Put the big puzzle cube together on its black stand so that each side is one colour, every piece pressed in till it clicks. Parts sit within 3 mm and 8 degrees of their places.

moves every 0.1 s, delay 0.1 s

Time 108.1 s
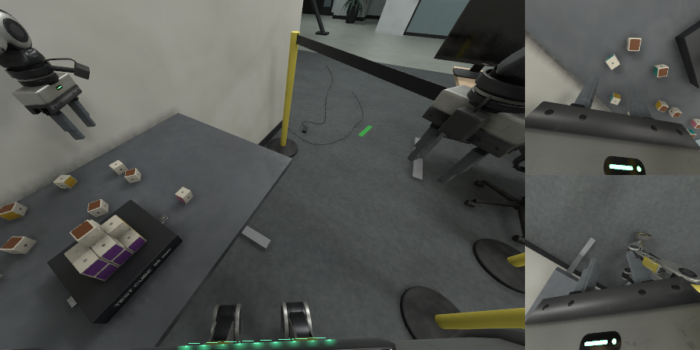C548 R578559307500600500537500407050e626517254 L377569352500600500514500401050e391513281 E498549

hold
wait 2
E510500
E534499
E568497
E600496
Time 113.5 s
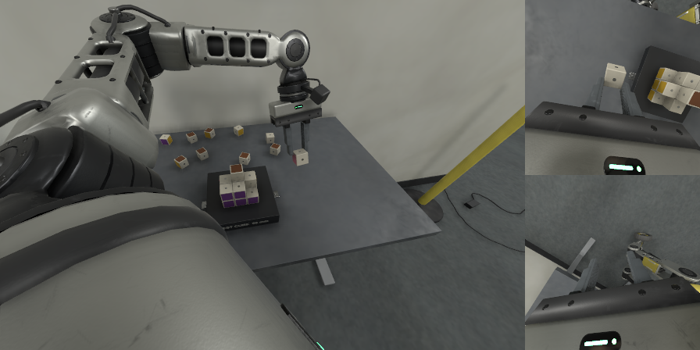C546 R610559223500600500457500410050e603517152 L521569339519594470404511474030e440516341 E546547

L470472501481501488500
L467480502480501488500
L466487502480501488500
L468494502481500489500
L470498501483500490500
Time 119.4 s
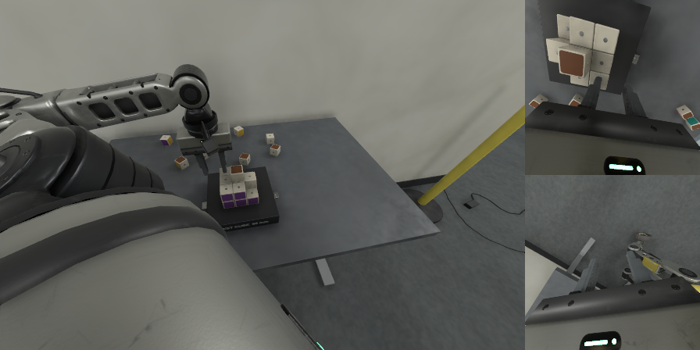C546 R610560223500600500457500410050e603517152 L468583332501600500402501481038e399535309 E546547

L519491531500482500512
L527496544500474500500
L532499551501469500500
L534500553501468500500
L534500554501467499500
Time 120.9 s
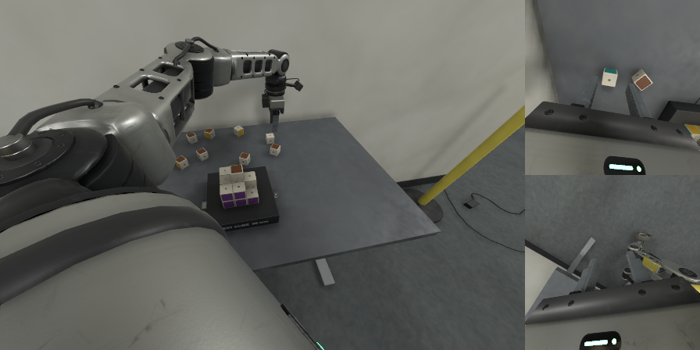C546 R610559223500600500457500410050e603517152 L511593401500600501512501401050e464526345 E546547

L500510501
L499504500
hold
hold
L499511500499500500500
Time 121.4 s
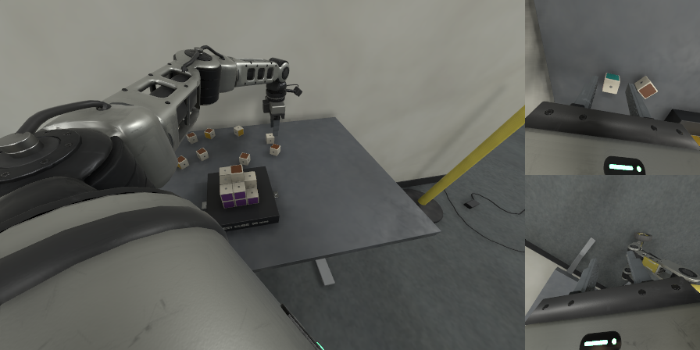C546 R610559223500600500457500410050e603517152 L511596402501600502513502401050e467529345 E546547

L499520500498500501500
L500520500
L500513500
L499507500
L500504500500500500470
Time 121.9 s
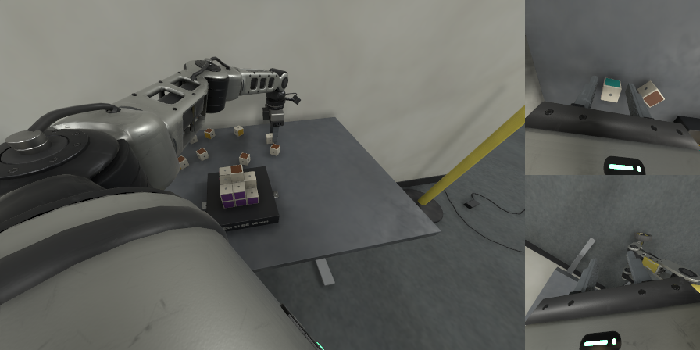C546 R610559223500600500457500410050e603517152 L511604402500600500513500401050e470533344 E546547

hold
hold
hold
L500498500500499500500
L499487499500496500500e495488501
L496474496500493500500
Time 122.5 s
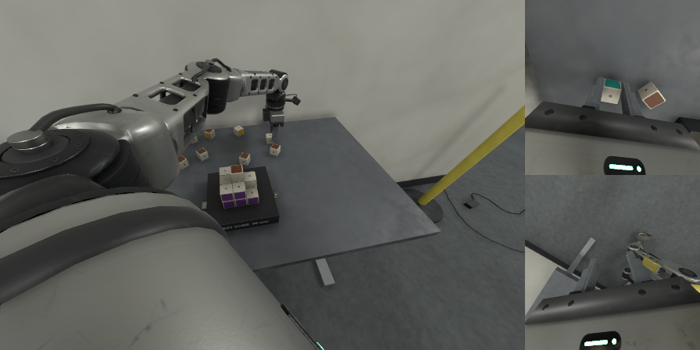C546 R610559223500600500457500410050e603517152 L511604402500600500514500401030e470533344 E546547

L490466487500485499500
L483465478500478500500
L479470472499474500500
L477477468499473500500
L474484464499471500500
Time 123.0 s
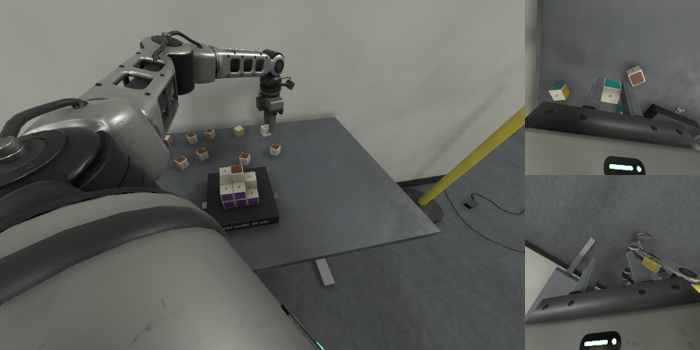C546 R610559223500600500457500410050e603517152 L505589394500600501543501410030e453523344 E546547

L472489462499470500500
L471493461499469500500
L470496460499468500500
L469498458499467500500
L468500457499466500500
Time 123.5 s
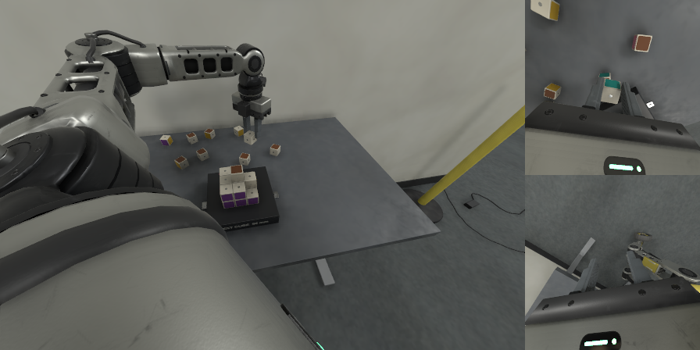C546 R610559223500600500457500410050e603517152 L490583373500600501585500447030e427523336 E546547

L468500456499465500500
L468500457499466500500
L471501462499470500500e469515468
L477502470499475500500e478515474
L487506482499486501500e488510485
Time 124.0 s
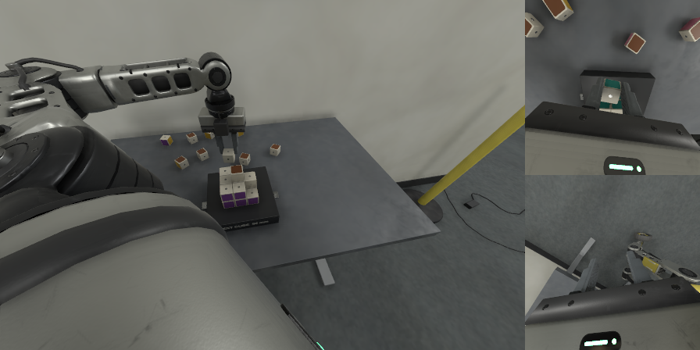C546 R610559223500600500457500410050e603517152 L473583351501600501600499506030e407530320 E546547

L495510494500495501500
L499508500
hold
hold
hold
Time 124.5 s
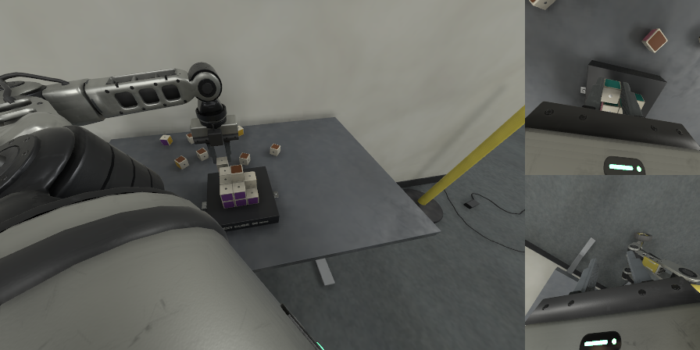C546 R610559223500600500457500410050e603517152 L469586346500600500598500519030e404533316 E546547

hold
L502513499
L503525497
L503523497
L503514498
hold
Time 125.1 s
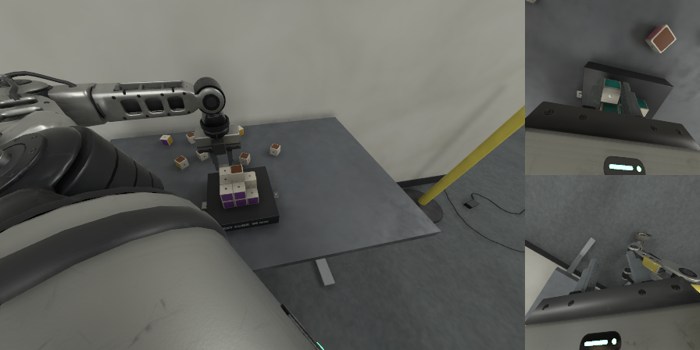C546 R610559223500600500457500410050e603517152 L470593345500600500598500519030e404532317 E546547

L501501499500500500515
L500501500500500500509
hold
L500500500
L500500501
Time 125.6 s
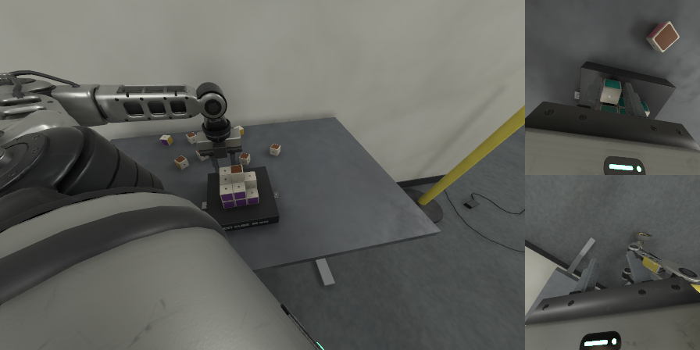C546 R610559223500600500457500410050e603517152 L471595345500600500598500519039e405532317 E546547

L498500508498500499500
L497500515497500499500
L498500511497500499500
L499499504498500500469
L499499500499500500500
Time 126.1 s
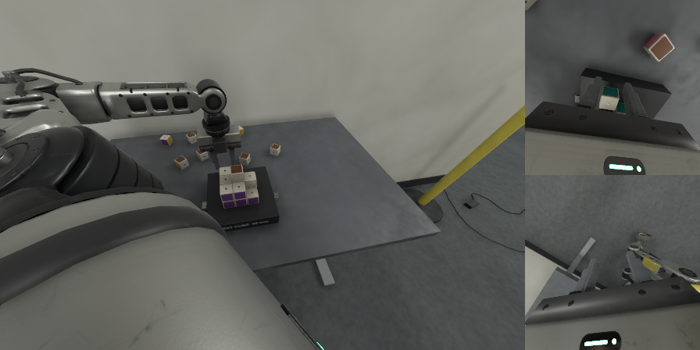C546 R610559223500600500457500410050e603517152 L470595349501600497598500519039e406531318 E546547

hold
hold
L501500498499500500500
L502500491497500500500
L503500483495500499500
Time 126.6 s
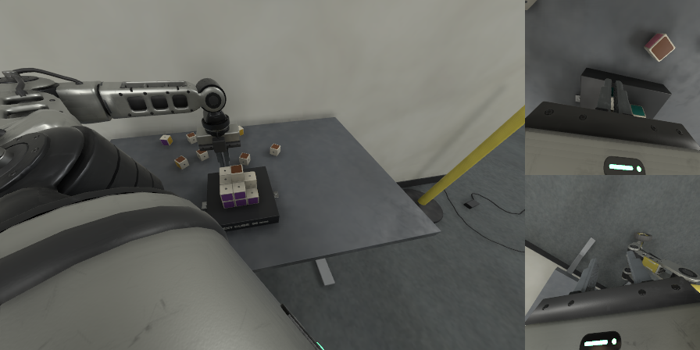C546 R610559223500600500457500410050e603517152 L470595349501600496598500519007e406531319 E546547

L503500480496500499500
L503500480
L504501485
L504500490
L505500494
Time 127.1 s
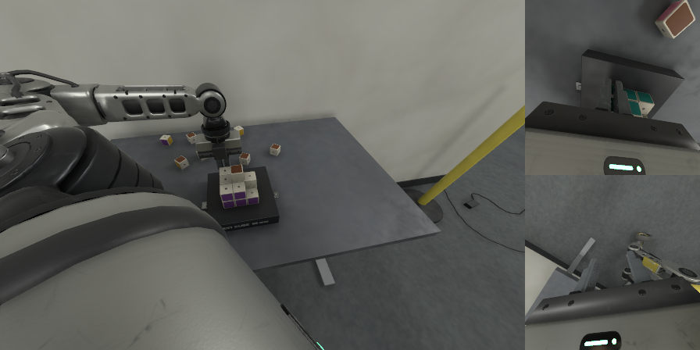C546 R610559223500600500457500410050e603517152 L472595340502600490598500519007e405531317 E546547

L505500495
L504500494
hold
hold
hold
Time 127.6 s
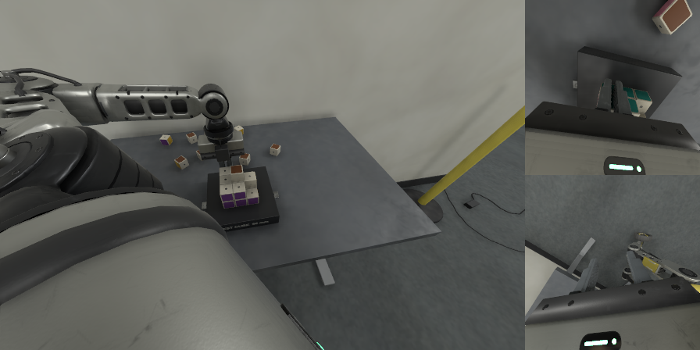C546 R610559223500600500457500410050e603517152 L473595339502600492598500519007e405531318 E546547

L499500502
L498500511498502500500
L498497525500507499500
L500495536502513499540
L501496546504517499540
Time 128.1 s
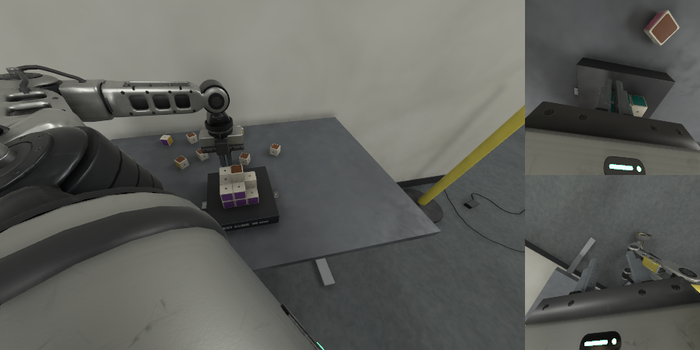C546 R610559223500600500457500410050e603517152 L473594346502600491599499512009e407530320 E546547

L501498553505521499526
L501500555505522499500
L502500556506522500500
L501500556506522500500
Re500500501 L501500556506523500500e527490519
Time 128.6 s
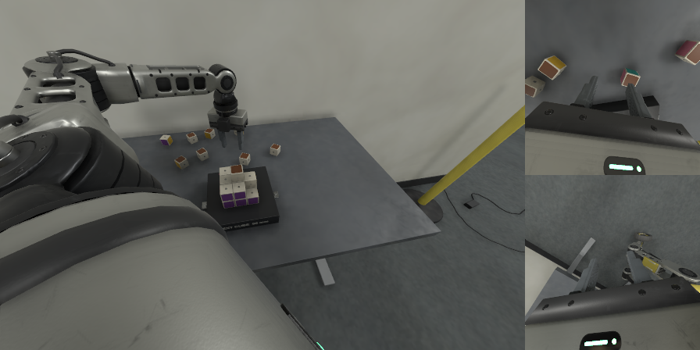C546 R610559223500600500457500410050e603517152 L474593375501600499596499473050e416527329 E546547

L501500555506522501500
L502499555506522501500
L501501553505521502500
L501500551505520502500
L501500544505518502500
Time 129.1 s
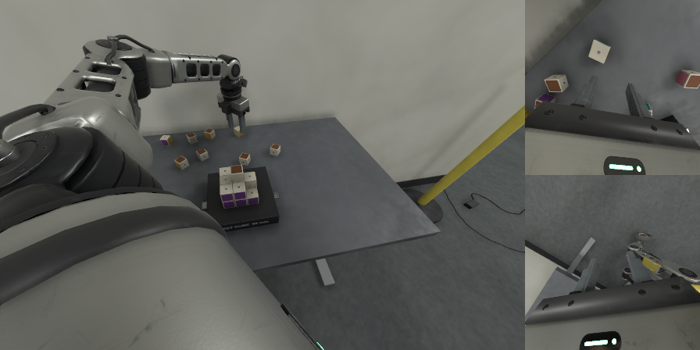C546 R610560223500600500457500410050e603517152 L474594404501600507577504437050e434524339 E546547

L501502535504514502500
L500506520503508501500
L500510507
L499507501
L500503500
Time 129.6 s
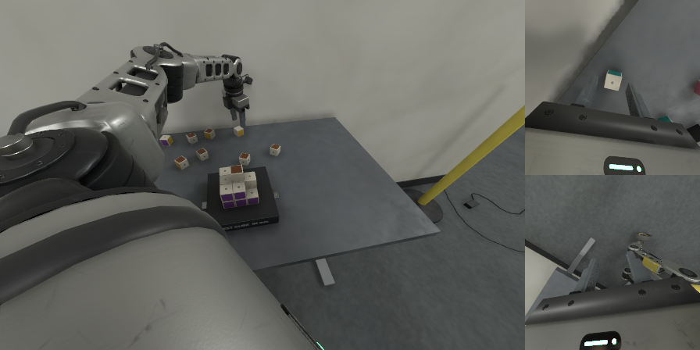C546 R610559223500600500457500410050e603517152 L474596416501599512565508425050e449527344 E546547

hold
hold
L500511500
L499521500500499500500
L500518500
